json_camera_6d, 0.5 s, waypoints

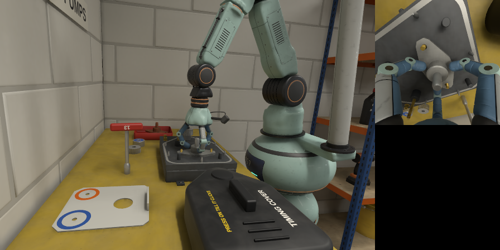R 33 84 738, -5 98 21, -73 11 -68, 49, tips 0 -33 134, 28 16 133, -29 16 133. Base. Camera 1161, 5 -98 -21
{"arm": {"position": [0.033, 0.084, 0.738], "rotation": [0.683, 0.186, -0.706, -0.729, 0.113, -0.675], "gripper": 0.049, "thumb": [0.000, -0.033, 0.134], "index": [0.028, 0.016, 0.133], "middle": [-0.029, 0.016, 0.133]}, "base": [0.000, 0.000, 0.000]}

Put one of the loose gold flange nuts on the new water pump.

{"arm": {"position": [0.038, 0.010, 0.723], "rotation": [0.683, 0.186, -0.706, -0.729, 0.114, -0.675], "gripper": 0.049, "thumb": [0.000, -0.032, 0.133], "index": [0.029, 0.017, 0.133], "middle": [-0.028, 0.016, 0.134]}, "base": [0.000, 0.000, 0.000]}
